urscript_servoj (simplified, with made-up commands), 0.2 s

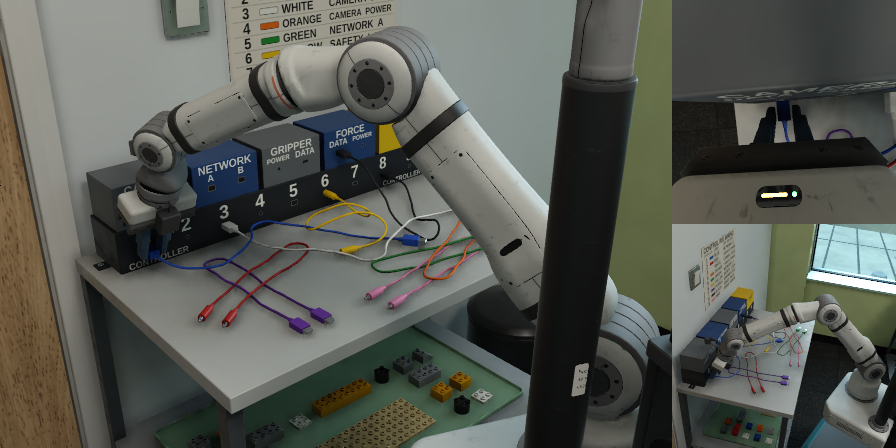R joints -45 37 79 -14 42 31, 586 471 41, 38 16 -91, 38 -93 0, 22. Torso joints 287. Camera -542 491 574, 87 -26 -42, -29 -96 -2
servoj([-0.7801, 0.6471, 1.3791, -0.2385, 0.7317, 0.5411])
rq_move(204)
set_torso([0.287])

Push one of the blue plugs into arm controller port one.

servoj([-0.7800, 0.6474, 1.3794, -0.2382, 0.7309, 0.5397])
rq_move(191)
